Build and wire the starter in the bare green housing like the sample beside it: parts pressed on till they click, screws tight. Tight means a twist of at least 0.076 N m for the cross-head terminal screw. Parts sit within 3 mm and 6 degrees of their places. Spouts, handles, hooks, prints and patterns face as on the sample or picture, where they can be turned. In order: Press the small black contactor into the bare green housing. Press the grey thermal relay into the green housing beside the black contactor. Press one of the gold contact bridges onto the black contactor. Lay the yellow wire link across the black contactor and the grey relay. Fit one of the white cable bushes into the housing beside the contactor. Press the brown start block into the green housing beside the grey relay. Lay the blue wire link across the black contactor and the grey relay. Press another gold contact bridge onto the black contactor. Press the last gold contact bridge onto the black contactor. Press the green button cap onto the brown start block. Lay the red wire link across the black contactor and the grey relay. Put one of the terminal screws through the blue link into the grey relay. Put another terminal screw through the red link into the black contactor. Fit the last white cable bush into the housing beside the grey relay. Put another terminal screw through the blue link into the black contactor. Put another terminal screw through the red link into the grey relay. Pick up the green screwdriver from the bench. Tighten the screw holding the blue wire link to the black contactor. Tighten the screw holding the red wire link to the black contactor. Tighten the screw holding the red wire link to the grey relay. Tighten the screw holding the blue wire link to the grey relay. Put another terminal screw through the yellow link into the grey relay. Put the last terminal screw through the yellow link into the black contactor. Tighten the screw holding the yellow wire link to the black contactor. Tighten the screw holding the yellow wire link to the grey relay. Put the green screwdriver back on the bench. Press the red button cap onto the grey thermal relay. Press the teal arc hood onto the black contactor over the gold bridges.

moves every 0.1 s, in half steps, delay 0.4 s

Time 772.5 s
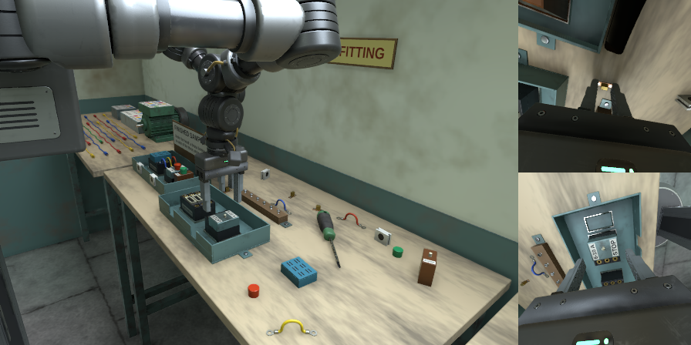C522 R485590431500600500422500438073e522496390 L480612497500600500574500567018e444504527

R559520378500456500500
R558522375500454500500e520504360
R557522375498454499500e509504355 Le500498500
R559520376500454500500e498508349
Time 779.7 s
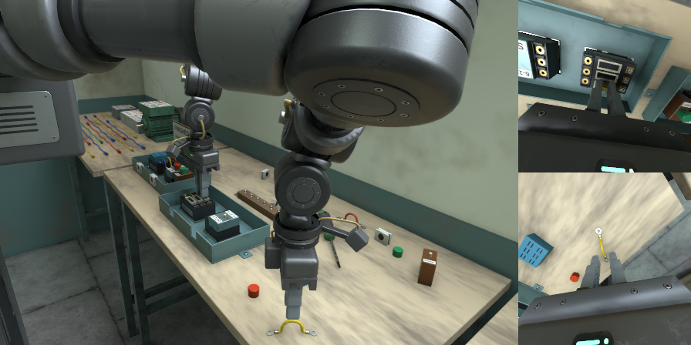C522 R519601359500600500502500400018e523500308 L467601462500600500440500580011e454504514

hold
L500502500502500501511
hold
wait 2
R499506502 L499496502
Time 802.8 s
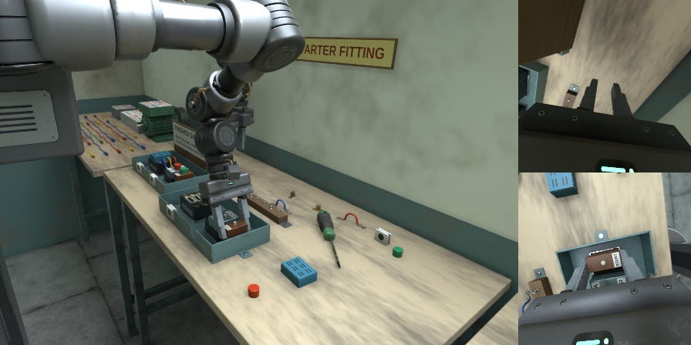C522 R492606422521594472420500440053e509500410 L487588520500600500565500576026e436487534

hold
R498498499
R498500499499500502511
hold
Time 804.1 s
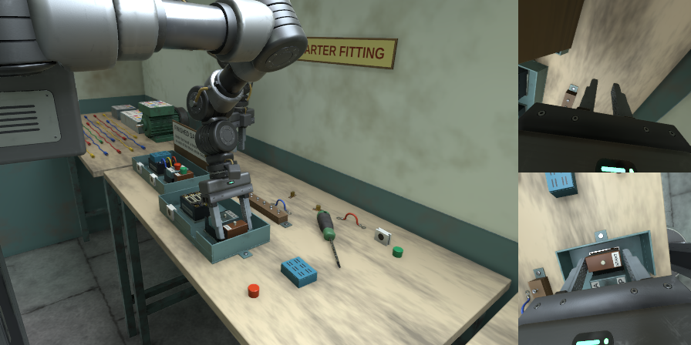C522 R492604422520594472420499440064e509499409 L487588520500600500565500576026e436487534

R534462560510498509500
R549480581513498512460
R562496602517496513460
R567506611519496514460
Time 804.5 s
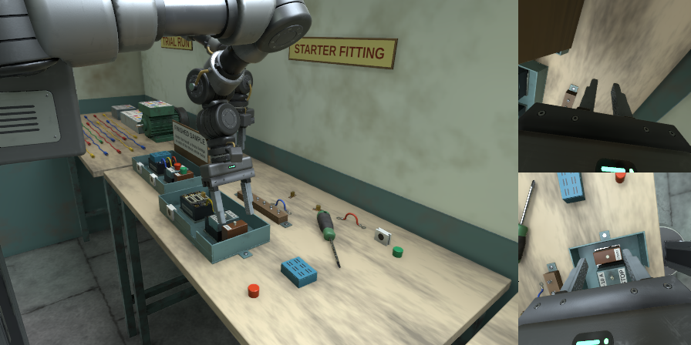C522 R494594425519595474420500440064e510489407 L487588520500600500565500576026e436486534

R569512618521496514465
R568514616521496514500
R561520605519496512500
R551526588516498509500
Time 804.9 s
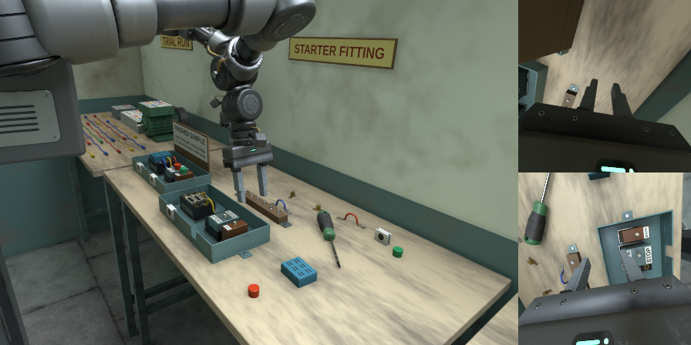C522 R505592444511598484421499438039e511489406 L487588520500600500565500576026e436487534

R536532561510498507500
R522534538507498504500e475556522
R509532519
R502524507
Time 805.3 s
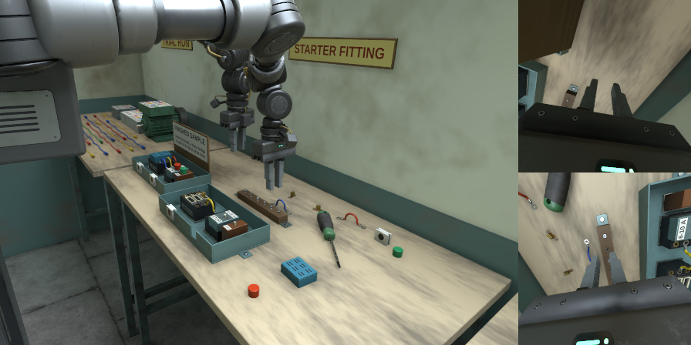C522 R518595464502600496423499437019e506497413 L487588520500600500565500576026e436486534

R500512500
hold
hold
R500500500
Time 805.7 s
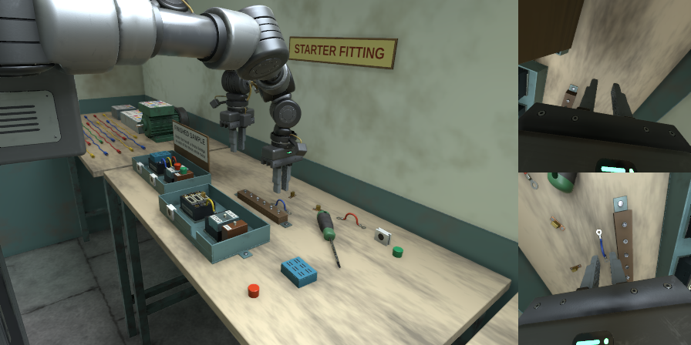C522 R521601470500600499423499436019e502505417 L487588520500600500565500576026e436487534

hold
R502506501502500501500
R501516502
R501528502
R501536502500498500500
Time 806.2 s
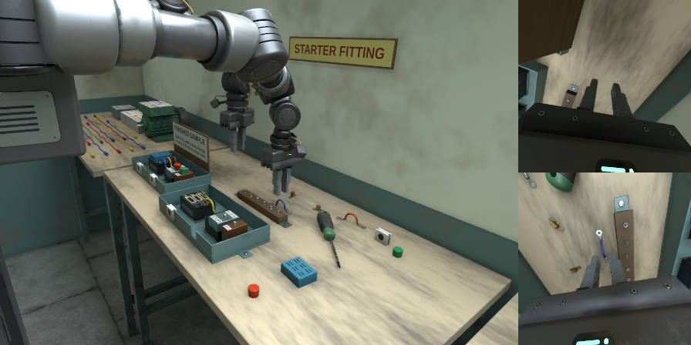C522 R521602469500600500423500436019e502505416 L487588520500600500565500576026e436487534

R502536501
R500526500
R500514500
hold
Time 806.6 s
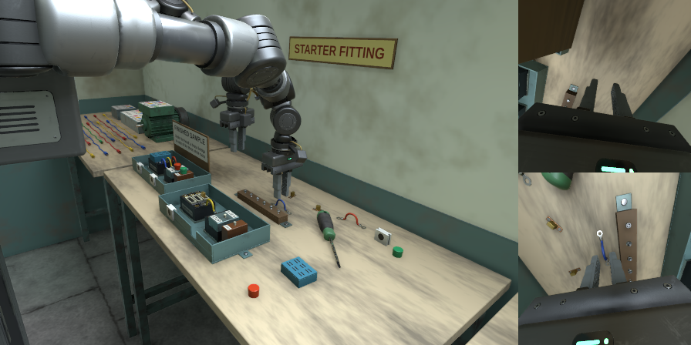C522 R521606470500600500423500436019e500510417 L487588520500600500565500576026e436487534

hold
hold
R500498500500500500481
hold
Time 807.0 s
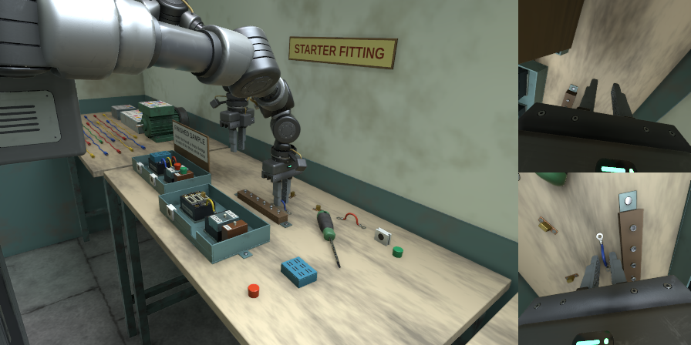C522 R521610470500600500424500435019e499513418 L487588520500600500565500576026e436487534

hold
hold
hold
hold
hold
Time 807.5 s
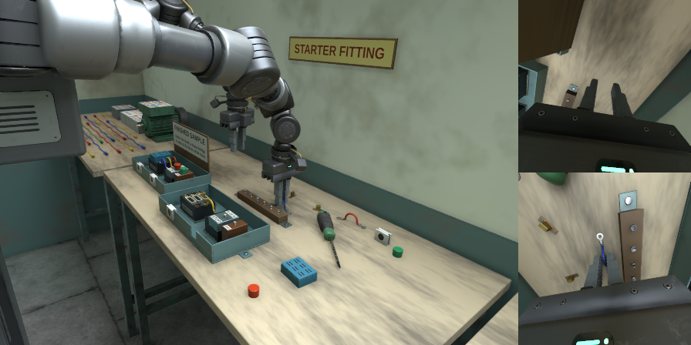C522 R521610470500600500424500435004e499513418 L487588520500600500565500576026e436487534

hold
R500490500
R498478499
R491462495
R479450487
R457440475499502502500
R432440461499504502500
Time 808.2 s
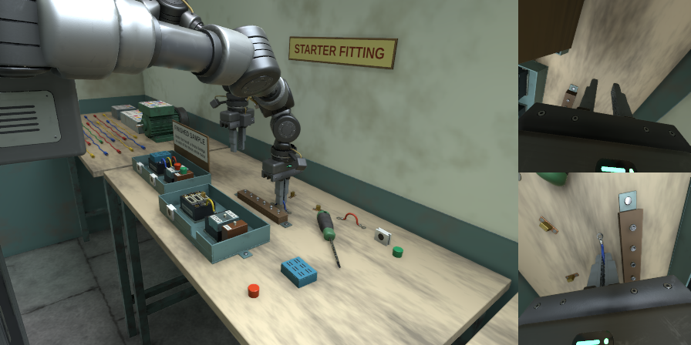C522 R521608470500600500424500435004e500511418 L487588520500600500565500576026e436487534

R409448448
R389454436500504500500
R380460432499504502500e527472464 Le500502500
R377462430499504502500e515472477
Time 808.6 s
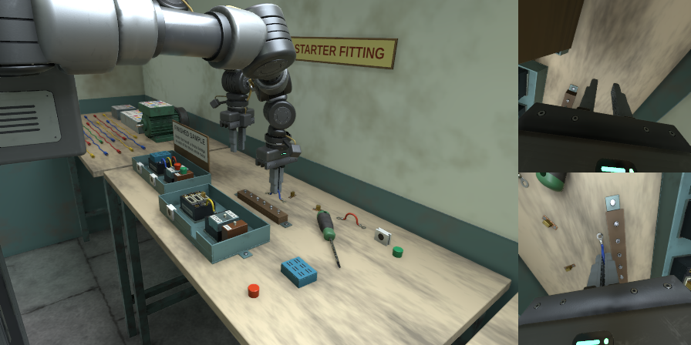C522 R513598466500600500423500436004e508501411 L487588520500600500565500576026e436487534

R383468437499504502500e496460501
R391478439498504501500e491468510
R410496451498504501500e489488516
R434518462e492516514
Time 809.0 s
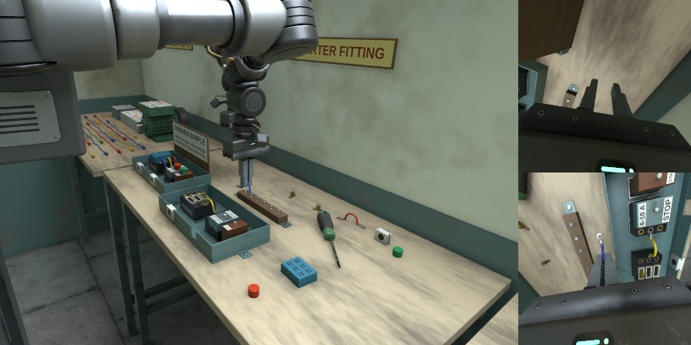C522 R491589454500600501421501438004e514495403 L487588520500600500565500576026e436487534

R463536479
R484544491 L502500501
R494540498
R498526499
